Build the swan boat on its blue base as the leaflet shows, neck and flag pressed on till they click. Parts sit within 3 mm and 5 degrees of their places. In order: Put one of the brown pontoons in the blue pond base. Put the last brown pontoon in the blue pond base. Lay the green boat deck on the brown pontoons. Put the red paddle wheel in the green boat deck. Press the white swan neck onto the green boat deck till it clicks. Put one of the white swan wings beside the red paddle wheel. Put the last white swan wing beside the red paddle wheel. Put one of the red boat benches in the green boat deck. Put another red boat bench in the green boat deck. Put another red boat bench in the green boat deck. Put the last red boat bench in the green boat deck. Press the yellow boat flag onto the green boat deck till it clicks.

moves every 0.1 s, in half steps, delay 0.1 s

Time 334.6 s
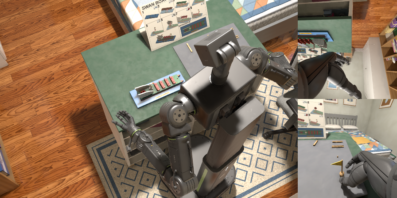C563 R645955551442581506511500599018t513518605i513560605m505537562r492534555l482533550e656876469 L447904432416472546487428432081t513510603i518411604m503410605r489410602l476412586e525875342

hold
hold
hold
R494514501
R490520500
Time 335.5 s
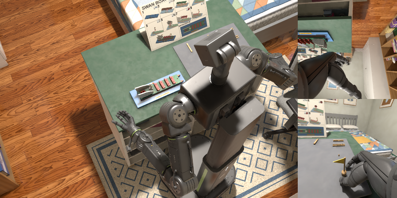C563 R643957551442581506511500599018t513518605i513560605m505537562r492534555l482533550e654878469 L447904432416472546487428432081t513510603i518411604m503410605r489410602l476412586e526875343

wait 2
Rt500504500i500498500
Rt500506500i500496500
Rt500506500i500496500
Rt500505500i500496500
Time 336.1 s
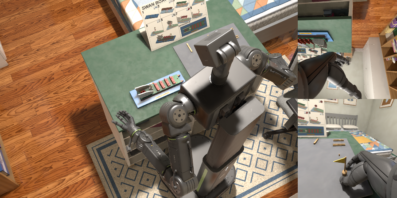C563 R643958551442581506511500599014t513521605i513559605m505537562r492534555l482533550e653878470 L447904432416472546487428432081t513510603i518411604m503410605r489410602l476412586e526875343

Rt500504500i500496500
Rt500504500i500496500
Rt500505500i500495500
Rt500501500i500495500
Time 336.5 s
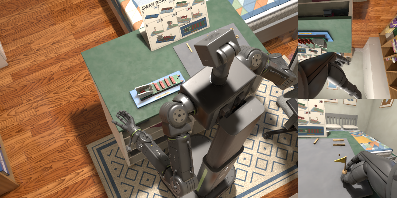C563 R643958551442581506511500599006t513526605i513554605m505537562r492534555l482533550e653878470 L447904432416472546487428432081t513510603i518411604m503410605r489410602l476412586e525875342

Ri501495500
Rt500504499i500498499
Rt501509497i501495498m500500499r500500499l500500499
Rt501514496i501491497m500500497r500500497l501500498
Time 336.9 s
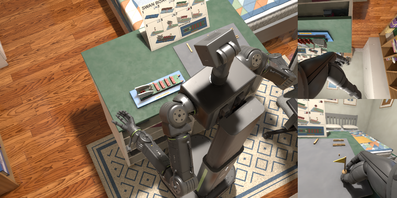C563 R643958551442581506511500599004t513527605i513550606m505537562r492534555l482533550e653878470 L447904432416472546487428432081t513510603i518411604m503410605r489410602l476412586e525875342

R498506499t501514495i502489496
R496488499t501513496m500500497l501500498
R485470497i502489496m500500497r500500498l500500498
R452460485r500500498l500500498e541452470
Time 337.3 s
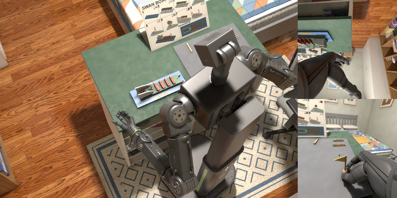C563 R643957551442581506511500599001t513529604i513550605m506537559r492534553l483533548e654878469 L447904432416472546487428432081t513510603i518411604m503410605r489410602l476412586e525875342

R414462473m500500497r500500498l500500498e543446471
R385472462e540446482
R370482459m500500498r500500498l500501498e535450503
R365488458m500500498r500500498e532452528
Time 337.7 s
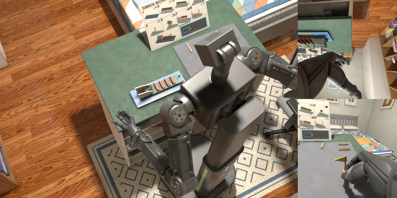C563 R632950548443582506511500599002t513529604i513550605m506537556r492534551l482533546e661869465 L447904432416472546487428432081t513510603i518411604m503410605r489410602l476412586e525874342

R364490457500498503500e525454555
R365494455m500500498r500501498l500501499e516462570
R368494455e503478576
R367494456e492496570
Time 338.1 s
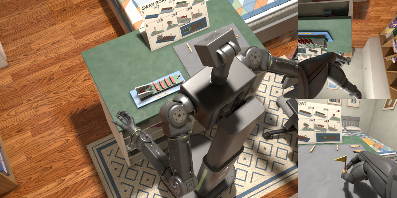C563 R610946541443582507511500599001t513529604i513550605m506537554r492534548l482534544e665861472 L447904432415472546487428432081t513510603i518411604m503410605r489410602l476412586e525874342

R369494456
R368496458m500501500r499501499l500500499
R368498458499498502500
R368502458
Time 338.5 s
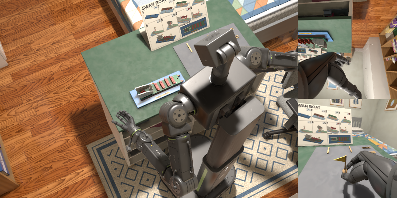C563 R588944534442581507511499599002t513530604i513550605m506537553r492535547l482535543e663863482 L447904432415472546487428432081t513510603i518411604m503410605r489410602l476412586e525875342

R367504456
R365506458e434584490
R365506458
R365506458
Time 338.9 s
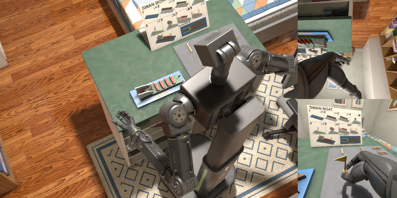C563 R567943527442581507511500599002t513530604i513550605m506538553r491536547l482535543e654875484 L447904432415472546487428432081t513510603i518411604m503410605r489410602l476412586e526875343

R367506456500498500500
R367508456
R371512460
R399522470
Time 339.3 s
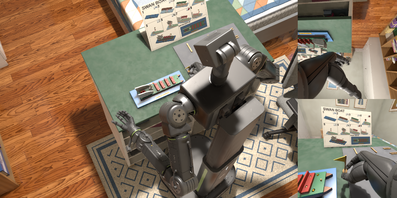C563 R545942520442581506510500599002t513530604i513550605m506538553r491536547l482535543e639888480 L447904432415472546487428432081t513510603i518411604m503410605r489410602l476412586e526875343

R432530478
R467528488
hold
hold
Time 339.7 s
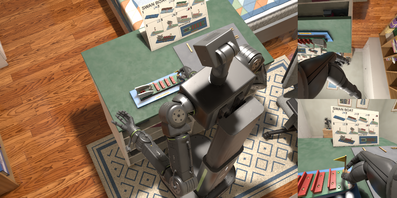C563 R531945515442581506510500600002t513530604i513550605m506538553r491536547l482535543e627895478 L447904432415472546487428432081t513510603i518411604m503410605r489410602l476412586e526875343

hold
hold
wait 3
Rt502511496r500501500
R502512501
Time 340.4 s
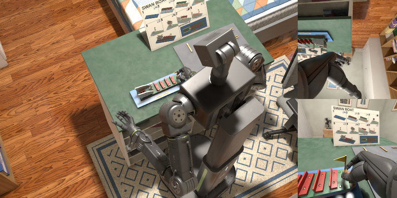C563 R531945515442581506510500600002t513530604i513550605m506538553r491536547l482535543e627895477 L447904432415472546487428432081t513510603i518411604m503410605r489410602l476412586e526875343

hold
hold
hold
hold
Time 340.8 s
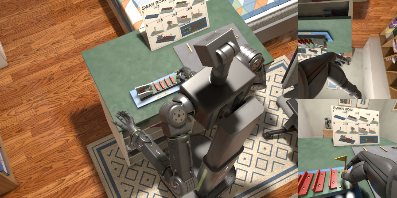C563 R531945515442581506510500600002t513529604i513550605m506538553r491536547l482535543e627895477 L447904432415472546487428432081t513510603i518411604m503410605r489410602l476412586e526875343

R501510498502498501500
R501512498502496501500
R501514498504494501500
R501516498507492500500
R501516498507492500500
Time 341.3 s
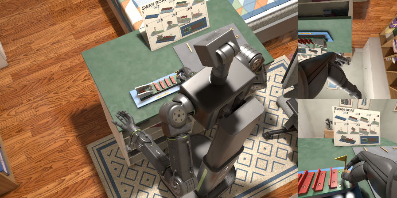C563 R531945515441581506508498600002t513529604i513550605m506538553r491536547l482535543e627895478 L447904432415472546487428432081t513510603i518411604m503410605r489410602l476412586e526875343

R501516498
R501516498
R501518498
R501518498
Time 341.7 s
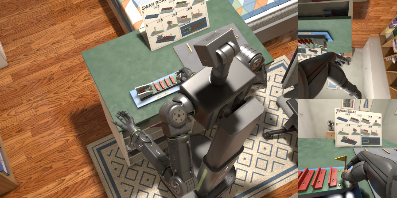C563 R531946515441581506505496600002t513529604i513550605m506538553r491536547l482535543e628895478 L447904432415472546487428432081t513510603i518411604m503410605r489410602l476412586e526875343

R500520500
R502520501
R502520501
R502518501
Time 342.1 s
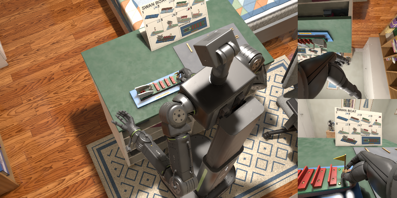C563 R531948515441581506505496600002t514529604i513550605m506538553r491536547l482535543e628895478 L447904432415472546487428432081t513510603i518411604m503410605r489410602l476412586e526875343

hold
R500512500
hold
hold
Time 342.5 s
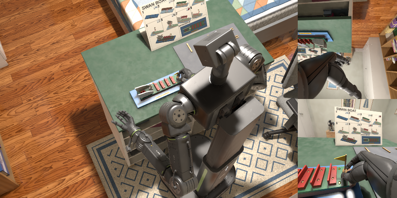C563 R531949515441581506505496600002t514529604i513550605m506538553r491536547l482535543e627895477 L447904432415472546487428432081t513510603i518411604m503410605r489410602l476412586e526875343

R500512500
R500514500
R500518500
R500520500
R502520501
R502520501
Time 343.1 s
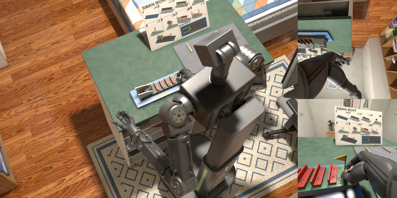C563 R531949515441580506505496600002t514530604i513550605m506538553r491536547l482535543e627895477 L447904432415472546487428432081t513510603i518411604m503410605r489410602l476412586e526875343

R502520501
R499504502t499511497i502488496 L500504500
R499502502
hold
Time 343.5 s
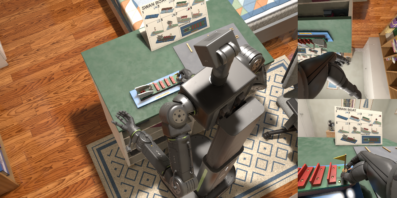C563 R531950515441580506505496600002t515530604i514550605m506538553r491536547l482535543e627895477 L447904431416472546487428432081t513510603i518411604m503410605r489410602l476412586e526875343

hold
hold
hold
Rt500510497i501490496
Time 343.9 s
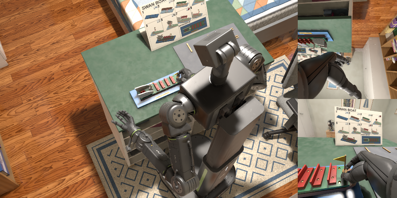C563 R531949515441581506505496600002t514529605i514550605m506538553r491536547l482535543e627895477 L447903432415472546487428432081t513510603i518411604m503410605r489410602l476412586e527875343

hold
R502512501
R500514500
R500516500
R500516500
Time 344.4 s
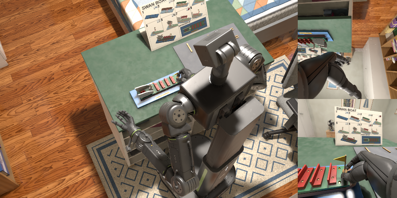C563 R531949515441581506505496600002t513529605i513550605m506538553r491536547l482535543e627895477 L447903431415472546487428432081t513510603i518411604m503410605r489410602l476412586e527875343

R502516501
hold
Rt500509497i502491497
R500514500t500510497i502490497
Rt500512496i502488496
hold
Rt500509498i501491497
Rt500503499i500497499
R502512501t500499500i500501500
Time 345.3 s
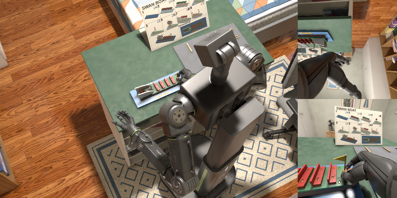C563 R531949515441580506505496600003t514529605i513551605m506538553r491536547l482535543e627895477 L447903431415472546487428432081t513510603i518411604m503410605r489410602l476412586e527875343

Rt500498500i500501500
R503506500t500498500i500502500
R508488499t499497500i500502500
R514462498t499493500i500505500m500500501r500499501l500500501
R526428494503500500500i500506500m500499504
R534402490507504497500t499496500i499504500m500498506r500498505l500499503
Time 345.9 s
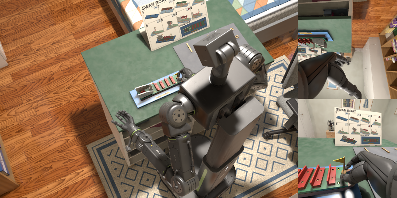C563 R532946515441581506505496600009t514525605i514554605m506538553r491536547l482535543e629894478 L447903432415472546487428432081t513510603i518411604m503410605r489410602l476412586e527875343

R538396478516510492500m500499506r500499503l501498505
R535404468525516486500m500500505r500499506e518498447
R531424460533520482500m500500502l500500503e498510403
R527444455537524480500m499500502r500500504l500500501e481514371
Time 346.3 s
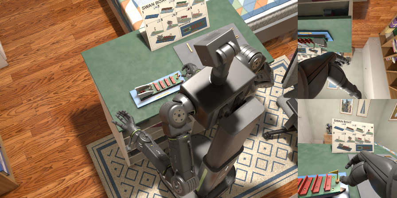C563 R538929512445582514508489599014t513521605i513558605m506536560r492534552l482533547e635891476 L447903432416472546487428432081t513510603i518411604m503410605r489410602l476412586e527875343

R525458454540524479500l500500501e473510355
R524468456541524480500e468500355
R524474456542522479500l501500501e470492370
R523484460541520480500e475490404
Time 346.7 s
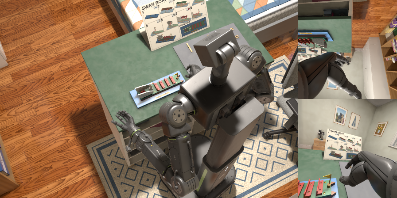C563 R542919505457582537518467593014t513521605i513558605m505536562r492534556l482533549e632893455 L447903431415472546487428432081t513510603i518411604m503410605r489410602l476412586e527875343

R518506468533516484500e483492441
R510526480521510491500e485494462
R504530491e489496477
R502524497504502498500
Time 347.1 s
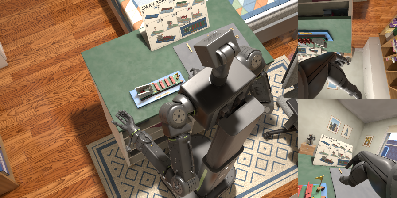C563 R546917500469577556522448583014t513521605i513558605m505536562r492534556l482533550e629892443 L447903431415472546487428432081t513510603i518411604m503410605r489410602l476412586e527875343

hold
hold
hold
hold
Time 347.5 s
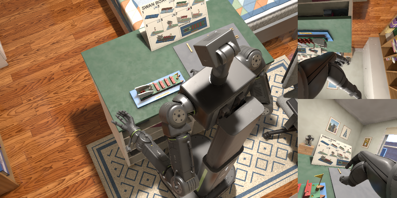C563 R546918500470576558522446581014t513521605i513558605m505536562r492534556l482533550e628891441 L447903431415472546487428432081t513510603i518411604m503410605r489410602l476412586e527875343

hold
hold
hold
hold
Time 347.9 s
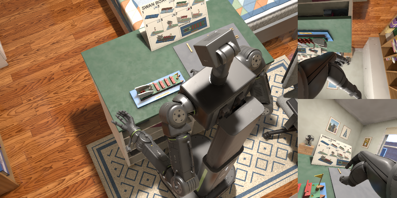C563 R546918500470576558522446581014t513521605i513558605m505536562r492534556l482533550e628891441 L447903431415472546487428432081t513510603i518411604m503410605r489410602l476412586e527875343

hold
hold
hold
hold
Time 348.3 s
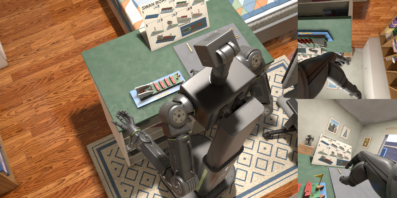C563 R546918500470576558522446581014t513521605i513558605m505536562r492534556l482533550e628891441 L447903431415472546487428432081t513510603i518411604m503410605r489410602l476412586e527875343

done
